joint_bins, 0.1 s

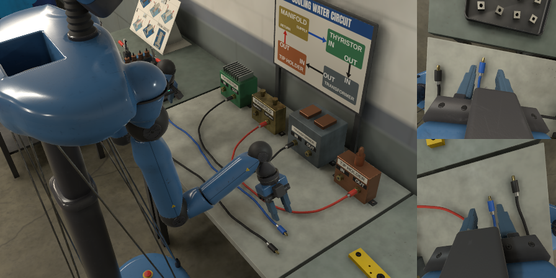R joints 11 0 121 -23 -109 70, 422 -367 87, 9 -39 -92, -99 0 -10, 42. L joints 22 5 116 -20 -109 60, 422 430 89, 4 36 -93, 100 0 4, 42. Torso joints 711. Base. Camera -262 -1134 1223, 38 68 -63, 84 -54 -6

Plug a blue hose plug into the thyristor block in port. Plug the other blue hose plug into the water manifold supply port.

129 128 123 129 129 129 113 127 125 125 128 133 131 113 128 128 128 128
